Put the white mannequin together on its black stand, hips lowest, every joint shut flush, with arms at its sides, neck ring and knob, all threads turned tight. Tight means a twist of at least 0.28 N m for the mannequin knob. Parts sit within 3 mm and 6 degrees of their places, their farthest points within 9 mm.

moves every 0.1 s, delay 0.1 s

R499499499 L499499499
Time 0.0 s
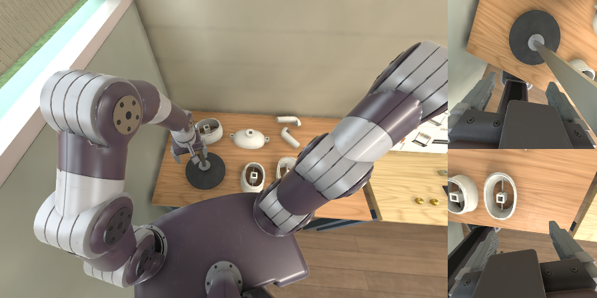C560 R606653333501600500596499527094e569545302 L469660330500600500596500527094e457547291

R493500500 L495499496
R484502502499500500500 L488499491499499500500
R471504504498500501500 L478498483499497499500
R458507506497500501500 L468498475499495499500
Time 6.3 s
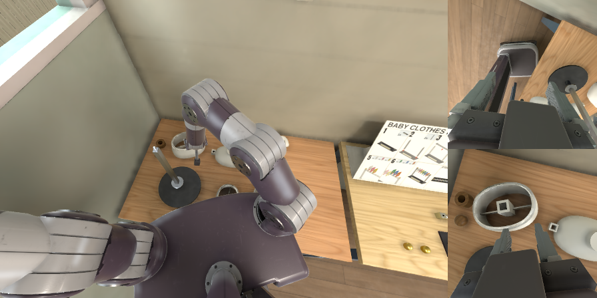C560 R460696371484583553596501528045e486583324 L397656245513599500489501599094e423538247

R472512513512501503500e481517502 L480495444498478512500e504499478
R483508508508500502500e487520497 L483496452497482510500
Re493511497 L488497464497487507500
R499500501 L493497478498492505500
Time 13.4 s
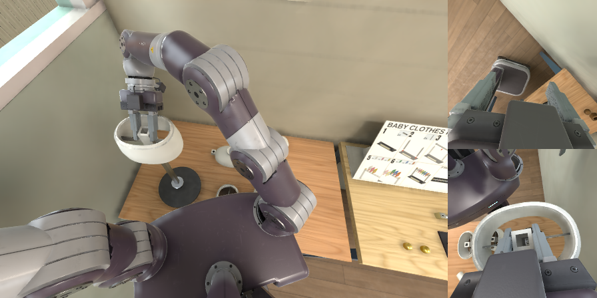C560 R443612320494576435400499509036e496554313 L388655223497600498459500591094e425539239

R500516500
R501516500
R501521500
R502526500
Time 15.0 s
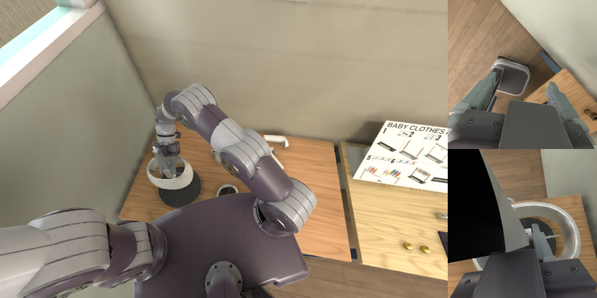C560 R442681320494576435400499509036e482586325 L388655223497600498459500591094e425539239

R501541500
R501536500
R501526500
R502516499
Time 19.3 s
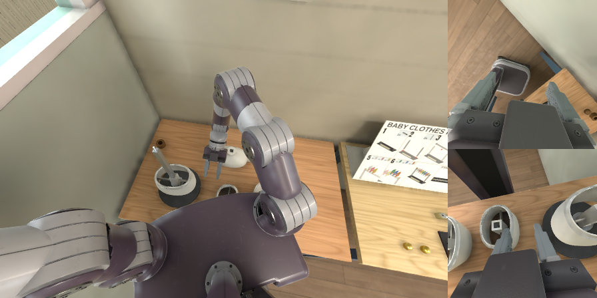C560 R491689319483572433402496521043e508581340 L388655223497600498459500591094e424539239

R536525476503501497500
R532523478502501497500
R524517483502501497500
R516511488
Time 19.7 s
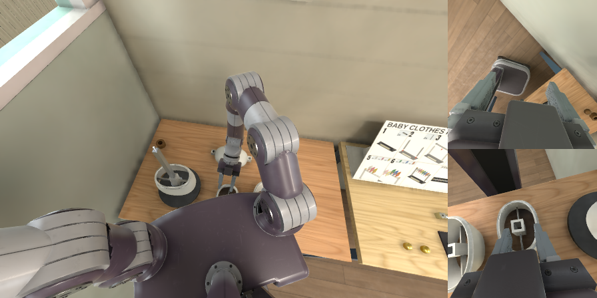C560 R504699310484575436403499524043e514587343 L388655223497600498459500591094e424539239

R508505494
R503502498
hold
hold
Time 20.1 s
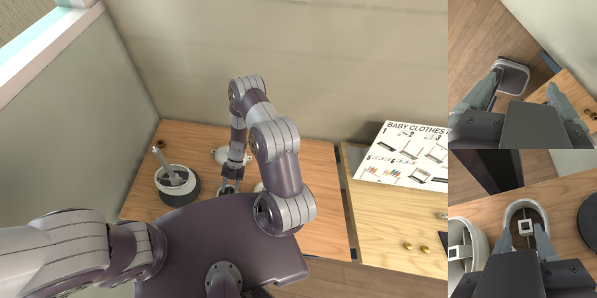C560 R506701308485576436403500523043e515588343 L388655223497600498459500591094e424539239

hold
R500500499
R498506497
R495514493501501500500
R495519490
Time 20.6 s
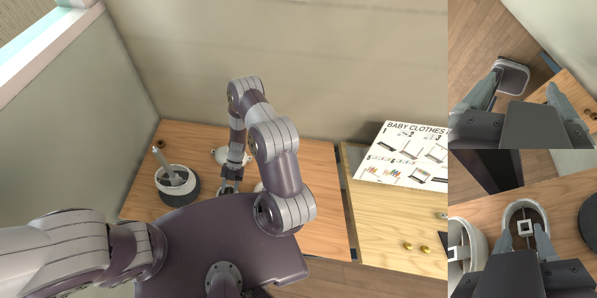C560 R504705306485576437403500524043e514591343 L388655223497600498459500591094e424539239

R496521487
R497520487
R498517489
R499514492
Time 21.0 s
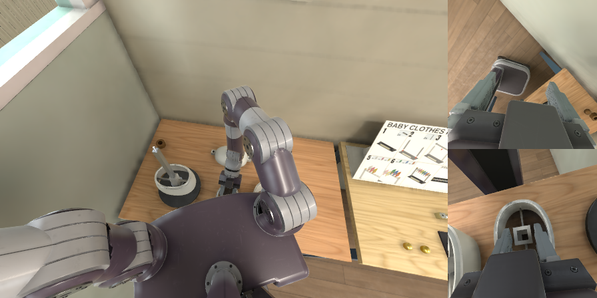C560 R503713302485576437403500524043e510600343 L388655223497600498459500591094e424539239

R499510493
R500505496
hold
hold
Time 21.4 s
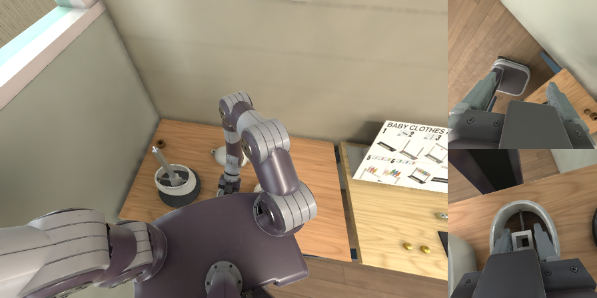C560 R503716300484576437403500524043e509603343 L388655223497600498459500591094e424539239

R501499500500500500483
hold
hold
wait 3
R500490500
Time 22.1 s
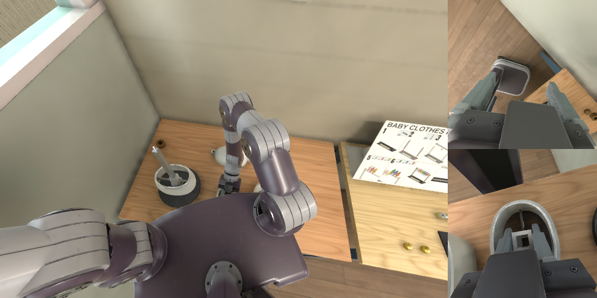C560 R503716300484576437403500524035e509603343 L388655223497600498459500591094e424539239

R500480500501501500500
R497471499500504499500
R493463498500510498500
R483455497500519496500
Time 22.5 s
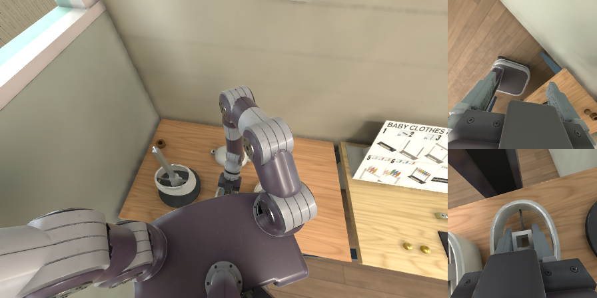C560 R501704300481577439405501531035e510590340 L388655223497600498459500591094e424539239

R475451496500528494500
R468449495499532494500
R463449495500532495500
R459451495501529496500
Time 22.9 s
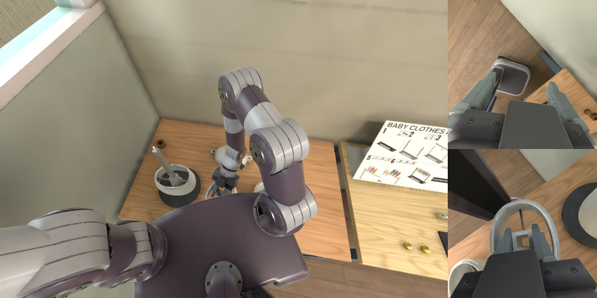C560 R490685299466580451424508565035e508567326 L388655223497600498459501591094e424539239

R456454496502527498500
R453456497503526500500
R451457499503525502500
R450458499501523505500
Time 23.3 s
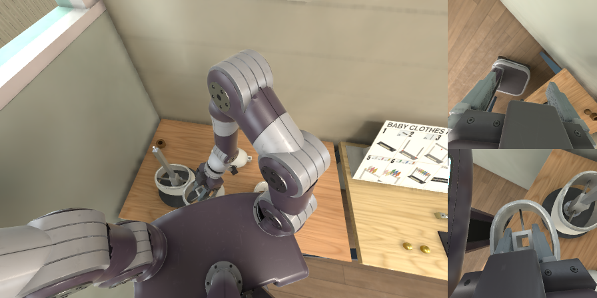C560 R467663297450583474461505592035e508548302 L388655223497600498459500591094e424539239

R449458499500522506500
R448459500499521506500
R449459500499519506500
R453461504500517505500
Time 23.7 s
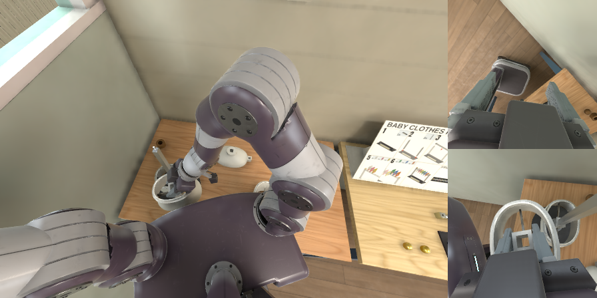C560 R448648297440579489488504599035e511540288 L388655223497600498459500591094e424539239

R459465508502515504500
R470473509503511503500
R481480508503507503500
R491489505502503502500
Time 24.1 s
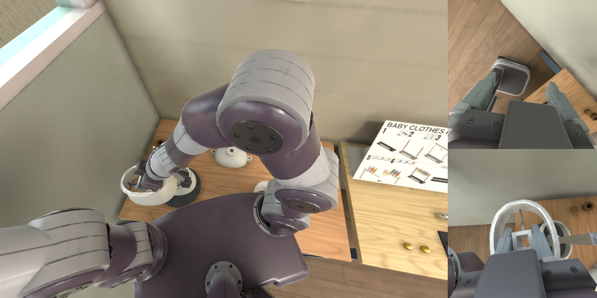C560 R431634300435576505508501600035e512537283 L388655223497600498459500591094e425539239

hold
hold
hold
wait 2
R502500501
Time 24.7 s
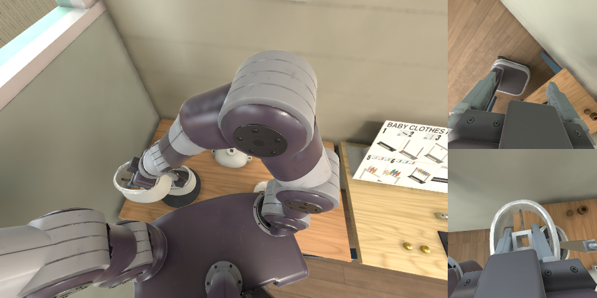C560 R430633300435575506509500600035e512537283 L388655223497600498459500591094e424539239

R502500502
hold
hold
R501499500
R501497500
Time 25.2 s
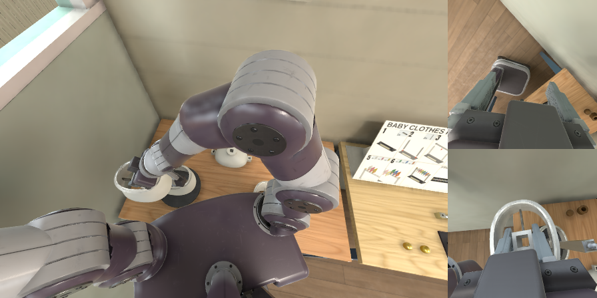C560 R431633300435575506509500600035e512537283 L388655223497600498459500591094e424539239

R502490502
R502483505
R502476507
R503472508
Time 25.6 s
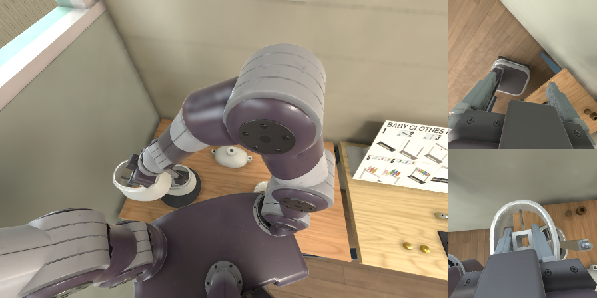C560 R431628301435575506509500600035e516534283 L388655223497600498459500591094e424539239

R503469509
R504463511
R506461516
R509470526
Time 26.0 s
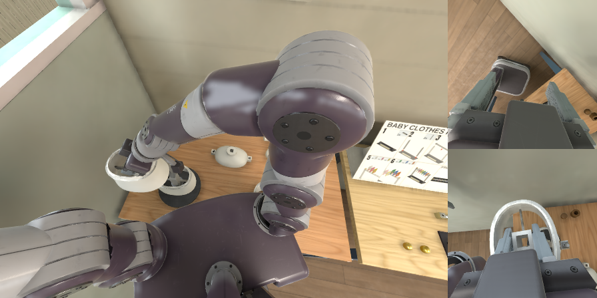C560 R433612307435575506509500600035e525531281 L388655223497600498459500591094e424539239

R511483534
R511495537
R510503534
R508509523
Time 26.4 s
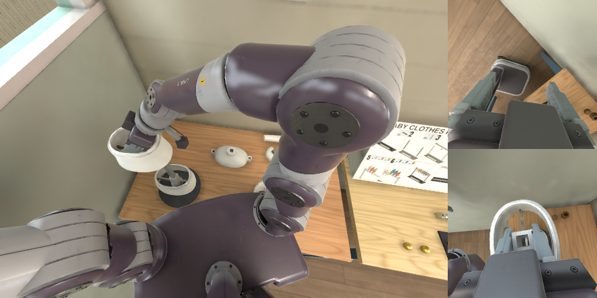C560 R437608319435576505508500600035e525532284 L388655223497600498459500591094e424539239

R506512513
R503514505
R502516502
R502516500
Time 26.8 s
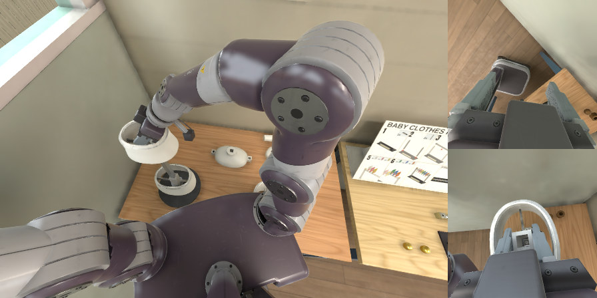C560 R438615325435576506509500600035e522533287 L388655223497600498459500591094e424539239

R502517500
R502524500
R501532500
R501538501
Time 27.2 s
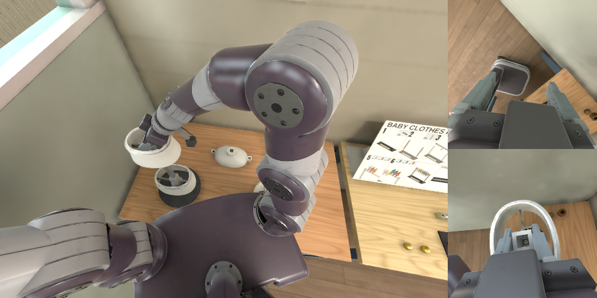C560 R438625325435576506509500600035e517535291 L388655223497600498459500591094e424539239

R502542500
R502544500
R501544500
R501544500
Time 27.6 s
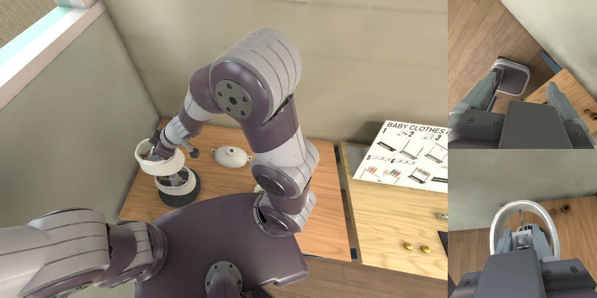C560 R438642325435576506509500600035e505542300 L388655223497600498459500591094e424539239

R501544500e471526522
R501544500e471529522
R501543500e473531520
R500501500500500500500
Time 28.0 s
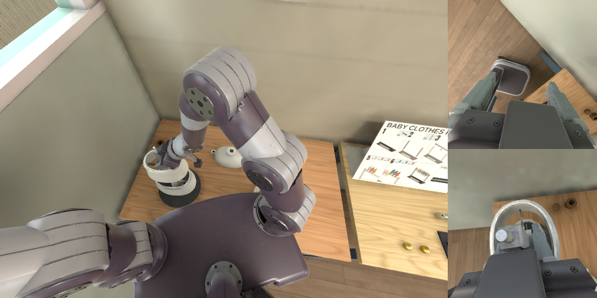C560 R438656325435576506509500600035e499549304 L388656223497600498459500591094e424539239

hold
hold
hold
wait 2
R501498499500500501500
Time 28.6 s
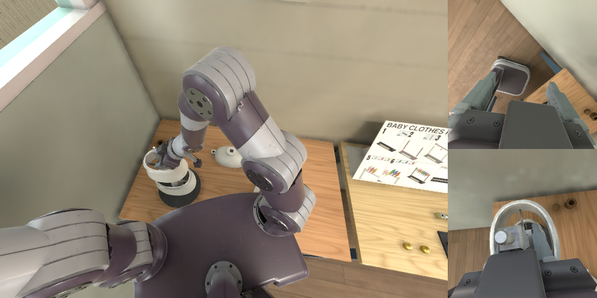C560 R438656325434575506509500600035e499549305 L388655223497600498459500591094e424539239

R501499499
R501501499
R501503500
R501504500
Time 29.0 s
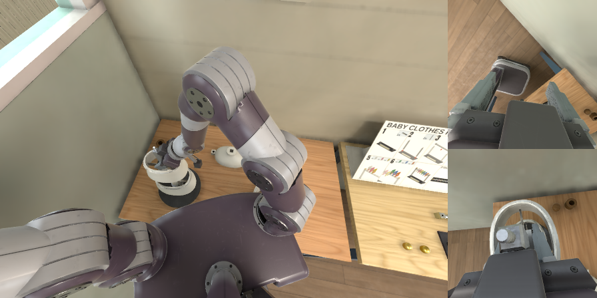C560 R438656324434575506509500600035e498549305 L388655223497600498459500591094e424539239

R501506500
R501506500499500500500
R501504500
hold
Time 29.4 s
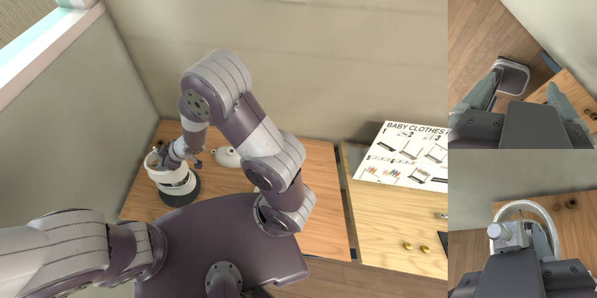C560 R438658324433574505509501600035e497551306 L388655223497600498459500591094e424539239

hold
hold
R501507499
R501516499
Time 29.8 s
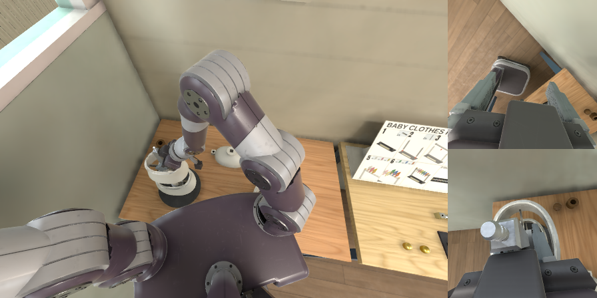C560 R438660325433574506509500600035e496552307 L388655223497600498459500591094e424539239

R501523500
R501527500
R501528500500500499500
R501525499
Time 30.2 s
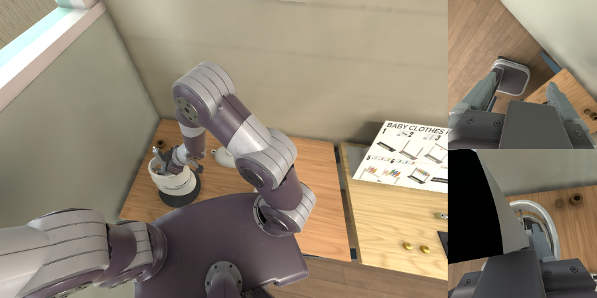C560 R438671325433574506509500600035e490561311 L388655223497600498459500591094e424539239

R501519499
R501513499
R501510500
R501507500
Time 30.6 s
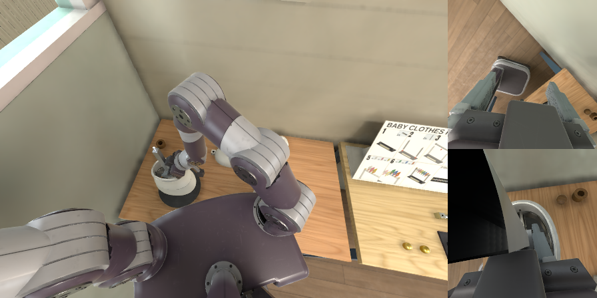C560 R438678324433574506509500600035e487567313 L388655223497600498459500591094e424539239

R501503500
hold
hold
R501499500
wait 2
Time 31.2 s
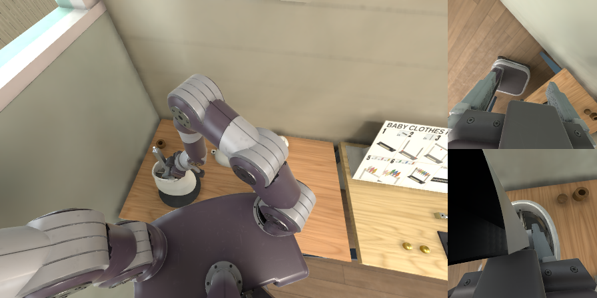C560 R438679324433574506509500600035e487567314 L388655223497600498459500591094e424539239

hold
R501500500500500500510
R501500500500500500505
R501501500 L501499500
hold
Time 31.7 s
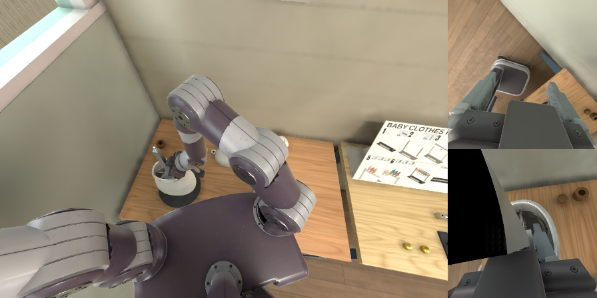C560 R438679325434574506509500600040e487568314 L388655223497600498459500591094e424539239

hold
R503496499
R506492499
R512484499
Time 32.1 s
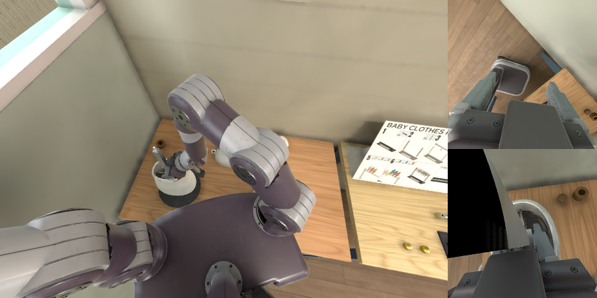C560 R439677324434575506509500600040e488566314 L388655223497600498459500591094e424539239

R518475499
R522471498
R525472498
R533476497499499499500
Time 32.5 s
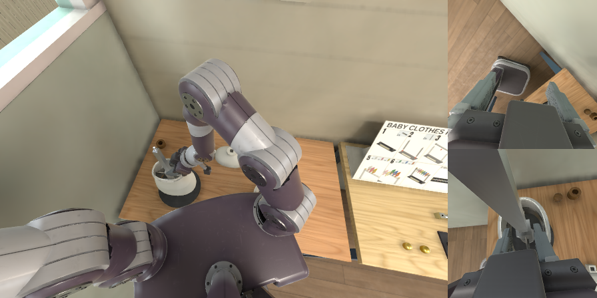C560 R448666324434575506509500600040e497555311 L388655223497600498459500591094e424539239

R542481495498497499500
R549490493497496499500e536488504 Le499500500
R552499492496495499500e537496508 Le498500500
R553507490494495499500
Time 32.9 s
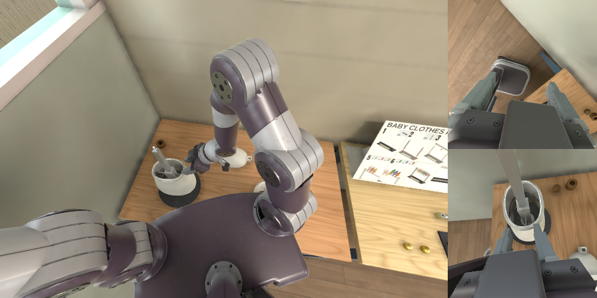C560 R468661321435576500503503600040e512549313 L388654223497600498459500591094e424538239

R552512490493496499500
R551516490492497500500
R550519489492497500500
R550520489492498501500
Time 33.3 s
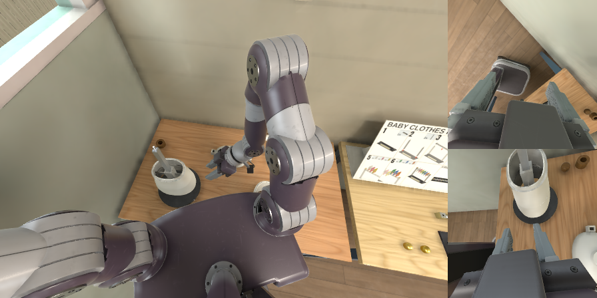C560 R493668316435575487498515599040e528555326 L388654223497600498459500591094e424538239

R549520488493499501505
R548520488496500501500
R548520489498501501500
R549521489499502500500
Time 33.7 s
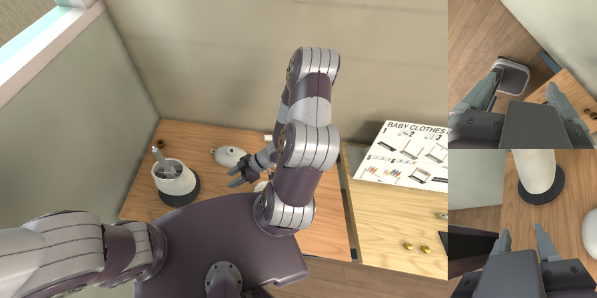C560 R514677311433572484498520598045e554566334 L388654223497600498459500591094e423538239

R548521489501502499500
R547521490503503500500
R546522489505504500500
R546524489506505499500
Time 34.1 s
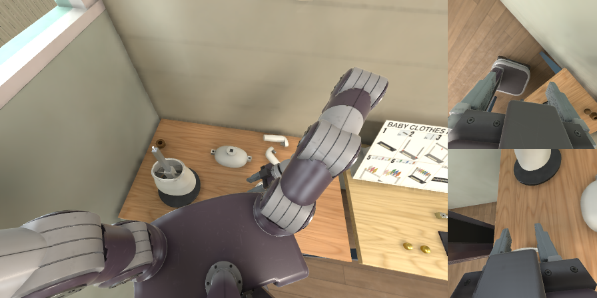C560 R532685307431572490503516599045e583576325 L388654223497600498459500591094e423538239

R545526490507505499500
R542527490508505499500
R539527489508505498500
R531523491506504497500
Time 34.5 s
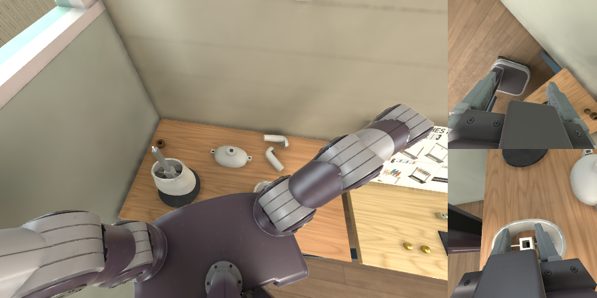C560 R551698302432573506512503599045e603587307 L387654223497600498459500591094e423538239

R522517493504503498500
R512510496502502498500
hold
hold
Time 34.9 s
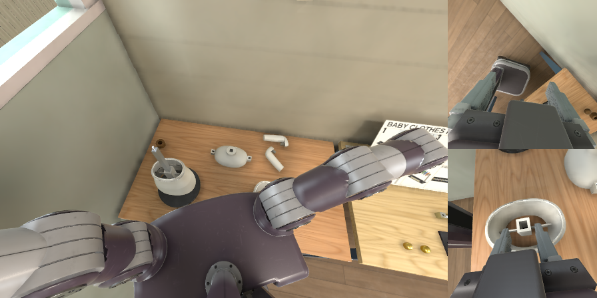C560 R556701301433574510514500599045e607591300 L388654223497600498459500591094e423538239

hold
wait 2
R499499501
hold
hold
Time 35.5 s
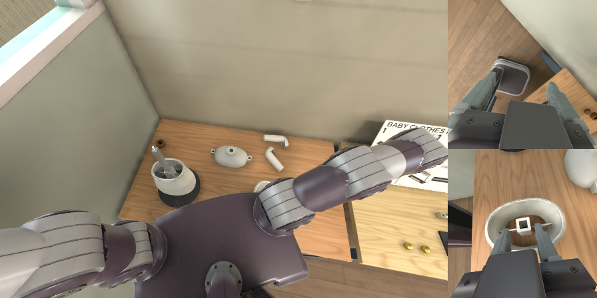C560 R556701301434574509514500599045e607590300 L388654223497600498459500591094e423538239

R494506501
R489514502
R486519503
R485521503
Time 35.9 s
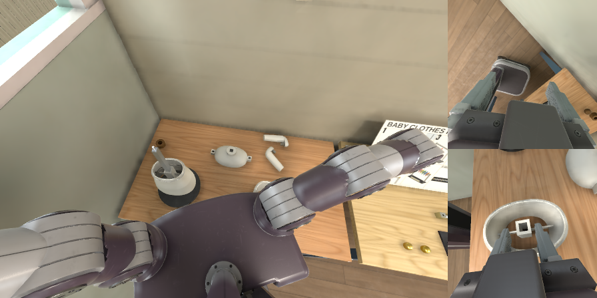C560 R552706302433574509514500599045e606597303 L388654223497600498459500591094e423538239

R486520502
R488518502
R491514501
R493510501
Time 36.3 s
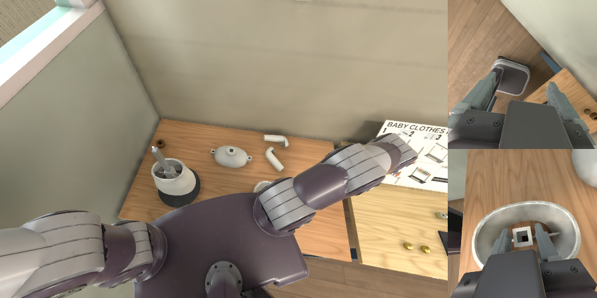C560 R547714302433574509514501599045e605606306 L388654223497600498459500591094e423538239

R496505501
hold
R500500500
R500500500501500500480
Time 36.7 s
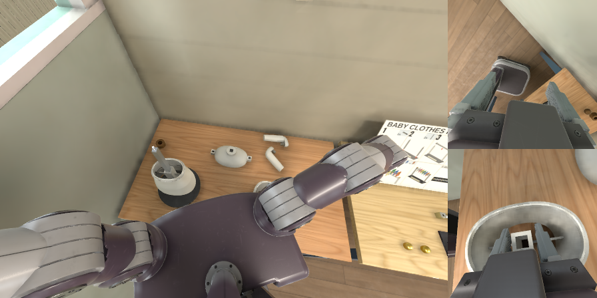C560 R546716303434574509514500599045e604608307 L388654223497600498459500591094e423538239

hold
hold
hold
hold
